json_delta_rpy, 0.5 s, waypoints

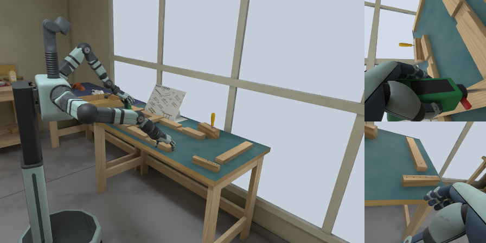R 514 -477 171, 19 42 -89, 91 -41 0, 77, tips 13 -5 105, 18 84 105, 3 84 106, -11 85 102. L 562 222 219, 41 28 -87, -65 75 -7, 36, tips 11 -21 105, 22 -69 106, 4 -70 107, -12 -93 101. Base. Camera -116 -1585 766, 52 79 -33, 84 -53 7

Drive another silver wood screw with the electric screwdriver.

{"right": {"position": {"x": 0.5, "y": 0.1, "z": -0.3}, "rotation": {"roll": 0.0, "pitch": 0.1, "yaw": 0.0}, "grip": 0.96, "thumb": {"thumb_x": -0.1, "thumb_y": 0.0, "thumb_z": 0.0}, "middle": {"middle_x": 0.1, "middle_y": 0.6, "middle_z": -0.1}, "ring": {"ring_x": 0.0, "ring_y": 0.2, "ring_z": 0.0}}, "left": {"position": {"x": -0.2, "y": 0.1, "z": -3.7}, "rotation": {"roll": -0.3, "pitch": 0.4, "yaw": 0.0}, "grip": 0.26, "thumb": {"thumb_x": 5.2, "thumb_y": -35.3, "thumb_z": -15.9}, "index": {"index_x": -2.4, "index_y": 18.6, "index_z": -2.9}, "middle": {"middle_x": -0.5, "middle_y": 13.8, "middle_z": -2.7}, "ring": {"ring_x": 0.2, "ring_y": 0.8, "ring_z": 0.4}}, "base": {"forward": 0.0, "left": 0.1, "turn_left": 0.0}}
